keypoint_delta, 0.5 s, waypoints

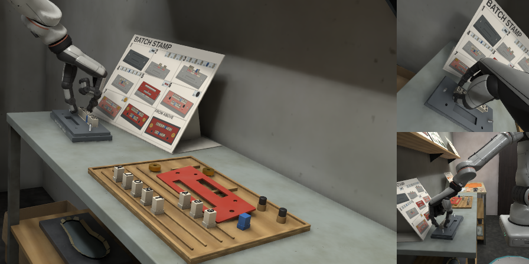R -305 338 1320, 0 100 0, 83 0 55, 11, tips 30 42 177, 29 90 178, 7 58 91, -14 53 83, -30 53 77. Base. Camera 388, 3 27 96, 99 -12 0

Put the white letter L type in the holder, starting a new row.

R503476496504500502497500497t499502500i499499500m500500500r500500500l501500501 B500501500
